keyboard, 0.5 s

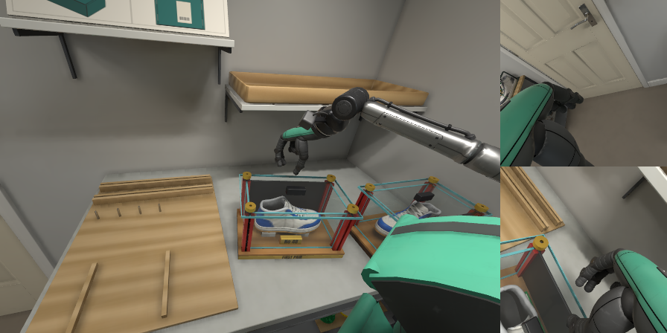R 132 285 486, 0 100 0, -61 1 79, 37, tips 15 21 124, 24 73 125, 7 73 126, -10 40 66, -22 39 59. L -575 73 -86, 0 100 0, 66 0 -75, 96, tips 15 12 123, 21 -106 124, 4 -106 125, -13 -107 122, -28 -104 102. Base. Head -42 26. Camera 494, 5 52 85, 100 -9 0

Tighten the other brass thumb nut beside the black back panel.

R> a93 r10 w1 q9
